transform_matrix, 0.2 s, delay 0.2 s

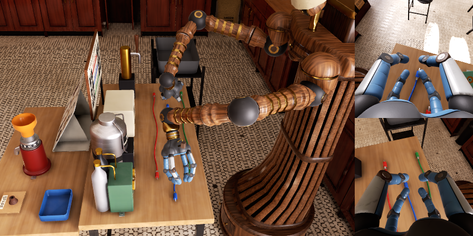R 629 -305 128, -20 -68 -71, -54 68 -49, 44, tips 0 -32 179, 32 0 179, 0 31 179, -31 0 179. L 652 398 127, -17 67 -72, 52 68 51, 44, tips 0 32 179, 31 0 179, 0 -32 179, -31 0 179. Base. Camera 813 1415 1216, -10 -80 -59, -99 10 4
right matrix: -0.816 -0.541 -0.202 0.629 -0.283 0.680 -0.676 -0.305 0.504 -0.495 -0.708 0.128; gripper: 0.044; thumb: 0.000 -0.032 0.179; index: 0.032 0.000 0.179; middle: 0.000 0.031 0.179; ring: -0.031 0.000 0.179
left matrix: -0.835 0.521 -0.173 0.652 0.287 0.683 0.672 0.398 0.469 0.512 -0.720 0.127; gripper: 0.044; thumb: 0.000 0.032 0.179; index: 0.031 0.000 0.179; middle: 0.000 -0.032 0.179; ring: -0.031 0.000 0.179
base: 0.000 0.000 0.000

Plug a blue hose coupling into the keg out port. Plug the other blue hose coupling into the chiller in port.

right matrix: -0.736 -0.675 -0.049 0.657 -0.414 0.507 -0.757 -0.315 0.536 -0.536 -0.652 0.093; index: 0.031 0.000 0.179; middle: 0.000 0.032 0.179; ring: -0.032 0.000 0.179
left matrix: -0.721 0.693 -0.016 0.672 0.447 0.483 0.753 0.407 0.529 0.536 -0.658 0.092; thumb: 0.000 0.033 0.178; middle: 0.000 -0.032 0.180
